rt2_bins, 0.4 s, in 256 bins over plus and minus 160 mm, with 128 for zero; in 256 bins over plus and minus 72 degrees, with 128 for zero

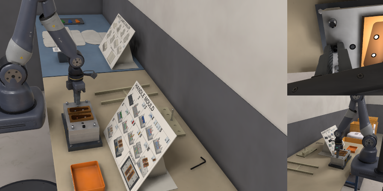R 327 17 106, 0 1 -100, 20 -98 0, 12. Base. Camera 159 -1294 899, 32 81 -49, 94 -32 7

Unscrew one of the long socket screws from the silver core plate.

0 128 128 128 127 128 213 255 128 128 128
